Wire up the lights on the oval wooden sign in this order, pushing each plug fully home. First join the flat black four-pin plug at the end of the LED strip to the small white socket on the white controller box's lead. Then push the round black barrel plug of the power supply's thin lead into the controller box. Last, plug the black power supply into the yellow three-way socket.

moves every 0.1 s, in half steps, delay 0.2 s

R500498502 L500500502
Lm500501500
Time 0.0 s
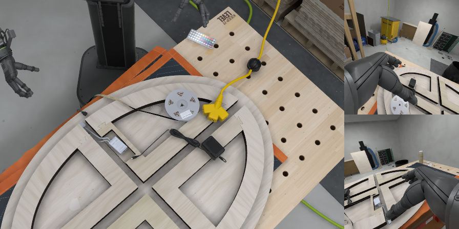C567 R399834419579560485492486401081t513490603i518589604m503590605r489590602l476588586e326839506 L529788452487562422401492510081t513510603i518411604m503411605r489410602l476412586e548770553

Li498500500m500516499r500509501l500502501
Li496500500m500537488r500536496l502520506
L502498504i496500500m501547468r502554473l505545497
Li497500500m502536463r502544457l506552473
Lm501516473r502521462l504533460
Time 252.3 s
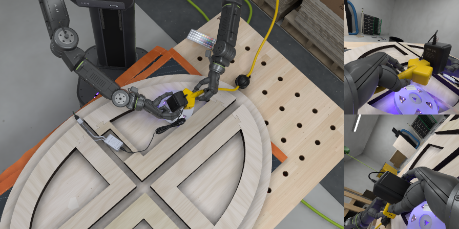C567 R522869417591498542541518411065t513500604i520578606m506577605r491535548l481535543e417848467 L544878430423552465461505592012t516474604i518446605m501453603r491464547l482465542e575847542

Ri500498500r500500503
Rt500501500r500500504l501499502
Rr500500505l500500501
Rr500500505l500500501 Lt499465482i500519492m503513493
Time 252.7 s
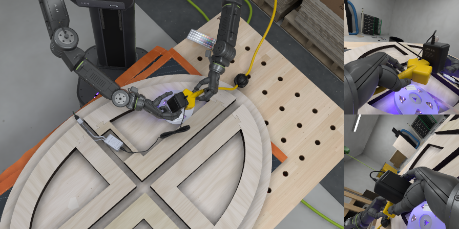C567 R522869417591498542541518411069t512498604i520580606m506580605r491534553l482533549e417848467 L544878430423553464461505592012t517474604i517446605m501453603r491464547l482465542e575847542

Rl500500501
hold
hold
Lt498464482i496517494
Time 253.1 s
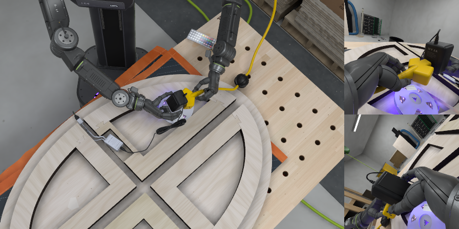C567 R522869417591498542541518411069t513499604i520580606m506580605r492534558l482533550e417848467 L544878430423553464461505592012t517475604i521447605m505453604r491464547l482465542e575847542

hold
hold
Rr500500499
hold
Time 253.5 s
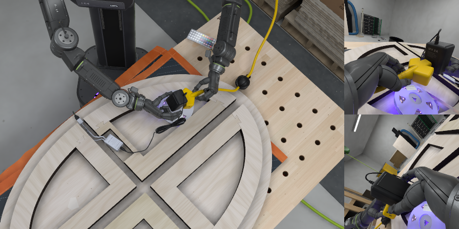C567 R522869417591498542541518411069t513499604i520580606m506580605r491534559l482533550e417848467 L544878430423552464461505592012t517475604i518447605m505453604r491464547l482465542e575847542

hold
Rr500500498
hold
R494498504r501500498
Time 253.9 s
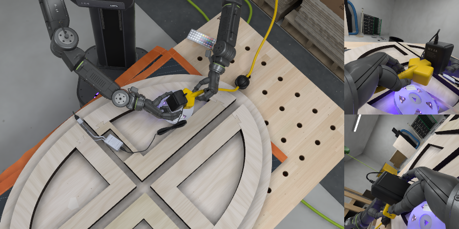C567 R522869417591498542541518411069t513499604i520580606m506580605r491534558l482533550e417848467 L544878430423552465461505592012t517475604i518447605m505453604r491464547l482465542e575847542

R478492493r501500498
R459484480
R437474473r500500499 Lt501463481i499519492m499515492
R427470477r499500500
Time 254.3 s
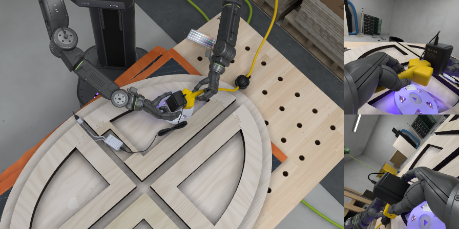C567 R520868416591498542541518411069t513499604i520580606m506580605r492534555l482533550e417848467 L544878430423552465461505592012t517475604i518447605m505453604r491464547l482465542e575847542

R429468487494504508500 L508492500498494498500
R434468499487508517500 L522490495498488496500
R429464513479514527500 L534490494496482494500
R421458522474516533500 L540492494496478494500
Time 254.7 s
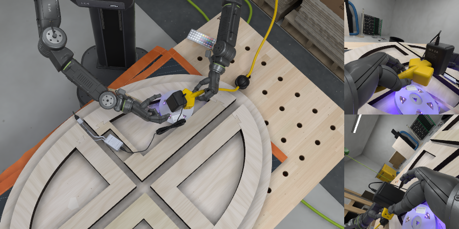C567 R509864412592501540539518410069t513499604i520580606m506580605r492534555l482533550e408843464 L545878430424553463460506591012t517475604i520447605m504453604r491464547l482465542e575847542

R407454530472516535500 L542496496496476492500
R398452533472516535500 L538498500496476492500
R390458537472516537500 L534500506496476492500
R388464541472518537500e402416537 L530502509496476494500
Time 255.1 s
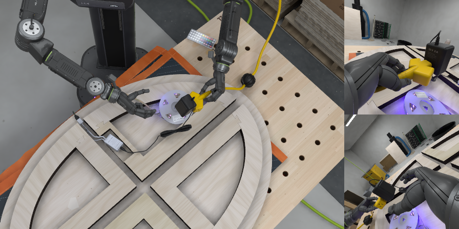C567 R498859414593520531529512405069t513499604i520580606m506580605r492534555l482533550e390831463 L551877428430555455450508586012t518475605i520447605m504453604r491464547l482465542e575845543

R392474543472518537500e410432542 L527504513496476494500
R398486543474516537500e420446542 L527506515494476492500
R398494547474516537500e424452547 L527508515494476492500
R394500549474516537500 L529510515494474492500
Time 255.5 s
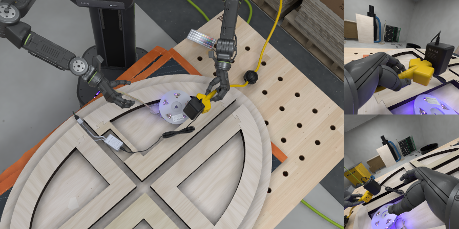C567 R478853420588545513515499401069t513499604i520580606m506580605r491534555l482533550e372818469 L558879429441558444438512578012t518475605i520447605m504453604r491464547l482465543e575843545

R387504555472518537500 L527510517496476494500
R381508557472518537500 L523508517496478494500
R379510558474518537500 L515506513498484496500
R379510556474516537500e421488568
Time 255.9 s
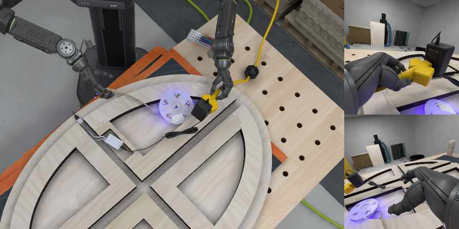C567 R460854427577563496506486401069t513499604i520580606m506580605r492534555l482533550e358811477 L564881431452559435428517568012t517475605i520448605m504453604r491464547l482465543e573852550

R389510553476516535500
R404510546479514531500 L500496502
R434506533487510521500e460508538
R465504518493504512500 L500496502498500500500
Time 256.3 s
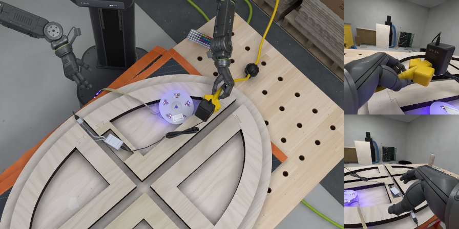C567 R440856436562575479500472404069t513499604i520580606m506580605r492534555l482533550e345809488 L565882432456559432425518564012t517475605i520448605m504453604r491464547l482465543e572856552

hold
hold
hold
hold
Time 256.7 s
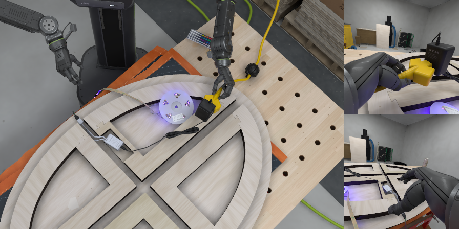C567 R434857438556578473500468405069t513499604i520580606m506580605r491534555l482533550e339810493 L565882432456559432425518564012t517475605i520448605m504453604r491464547l482465543e572856552

hold
hold
R496500502
R496500500
hold
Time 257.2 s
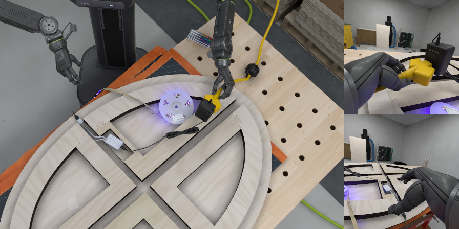C567 R434857438556578473500468405069t513499604i520580606m506580605r491534555l482533550e339810493 L565882432457559432425518564012t517475605i520448605m504453604r491464547l482465543e572856552

hold
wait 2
L498508504504498496500
L500520504510498492500
L500530504514496491500
